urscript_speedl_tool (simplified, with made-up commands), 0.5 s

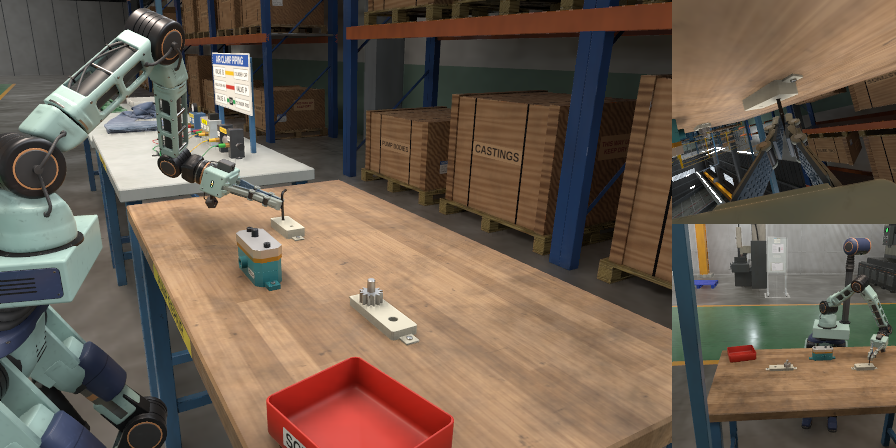R -154 363 1271, 92 33 -20, 22 0 98, 6. Base. Camera 431, 0 31 95, 100 0 0

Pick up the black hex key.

speedl(in_tool([0.000, 0.000, 0.000, 0.00, -0.01, 0.00]), a=5)
rq_move(203)
set_base([0.000, 0.000, 0.000])
